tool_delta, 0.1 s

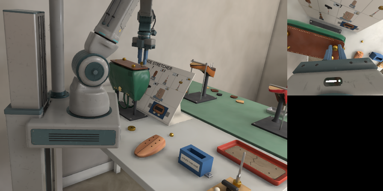R 16 257 1289, 1 100 0, 87 -1 -49, 19. Base. Camera 555, 3 32 95, 100 -9 0

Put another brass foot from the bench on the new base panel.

R501500505501501500481 B500500500
